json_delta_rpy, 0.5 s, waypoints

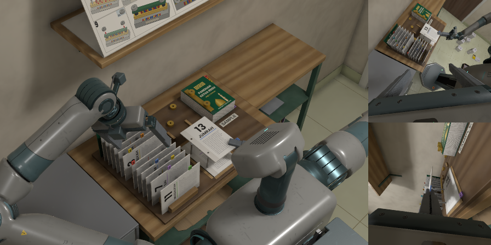R 436 -309 101, 83 55 1, 0 1 -100, 2. L 416 85 418, -4 -45 -89, -74 -59 33, 128. Base. Camera -319 632 1512, 49 -46 -74, -65 -76 5

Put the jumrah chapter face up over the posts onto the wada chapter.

{"right": {"position": {"x": 0.6, "y": -1.6, "z": -5.2}, "rotation": {"roll": 0.1, "pitch": -0.1, "yaw": 0.0}, "grip": 0.00}, "left": {"position": {"x": 0.0, "y": -0.1, "z": 0.1}}}
